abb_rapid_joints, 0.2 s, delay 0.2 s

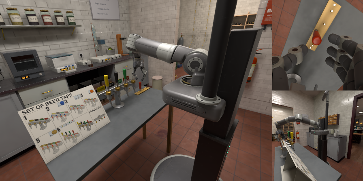R joints -15 75 -69 72 39 91 72, 690 -224 960, -4 -2 -100, -87 -50 5, 42, tips 0 -34 175, 30 31 178, 0 31 178, -30 32 178. Torso joints 847. Base. Camera -190 668 1392, 66 -62 -42, -70 -71 -6
MoveAbsJ [-14.6,74.6,-68.5,71.9,38.5,90.6,72.3], vmax, fine, tool0;
g_MoveTo 41.8;
Set_thumb [0.0,-33.7,175.3];
Set_index [30.3,31.1,177.7];
Set_middle [0.0,31.4,177.8];
Set_ring [-30.3,31.5,178.1];
Set_torso [846.9];
Set_base [0.0,0.0,0.0];

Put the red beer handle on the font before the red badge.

MoveAbsJ [-14.1,75.4,-68.2,71.4,39.7,89.4,72.7], vmax, fine, tool0;
g_MoveTo 42.0;
Set_thumb [0.0,-34.2,175.4];
Set_index [30.3,30.8,177.8];
Set_middle [0.0,30.8,177.7];
Set_ring [-30.3,31.7,177.7];
Set_base [-0.1,0.0,0.0];
